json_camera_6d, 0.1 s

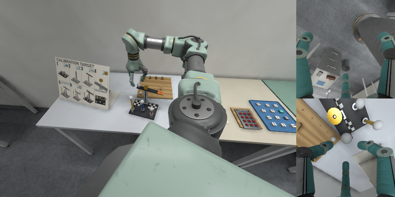R -76 -112 695, -1 67 74, -98 16 -15, 60, tips 0 -39 147, 33 19 147, -32 19 147. L -430 248 69, 0 67 75, 52 -64 57, 142, tips 0 82 147, 71 -41 147, -71 -41 147. Base. Head -59 48. Camera 647, 0 -67 -75
{"right": {"position": [-0.076, -0.112, 0.695], "rotation": [0.220, 0.724, -0.653, -0.976, 0.159, -0.152], "gripper": 0.060, "thumb": [0.000, -0.039, 0.147], "index": [0.033, 0.019, 0.147], "middle": [-0.032, 0.019, 0.147]}, "left": {"position": [-0.430, 0.248, 0.069], "rotation": [-0.855, -0.387, 0.344, 0.518, -0.638, 0.569], "gripper": 0.142, "thumb": [0.000, 0.082, 0.147], "index": [0.071, -0.041, 0.147], "middle": [-0.071, -0.041, 0.147]}, "base": [0.000, 0.000, 0.000], "head": [-1.026, 0.841]}

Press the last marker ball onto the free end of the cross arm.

{"right": {"position": [-0.075, -0.121, 0.756], "rotation": [0.211, 0.731, -0.649, -0.977, 0.154, -0.144], "gripper": 0.083, "thumb": [0.000, -0.050, 0.147], "index": [0.043, 0.024, 0.147], "middle": [-0.043, 0.025, 0.147]}, "left": {"position": [-0.430, 0.248, 0.069], "rotation": [-0.855, -0.387, 0.344, 0.518, -0.638, 0.569], "gripper": 0.142, "thumb": [0.000, 0.082, 0.147], "index": [0.071, -0.041, 0.147], "middle": [-0.071, -0.041, 0.147]}, "base": [0.000, 0.000, 0.000], "head": [-1.026, 0.841]}
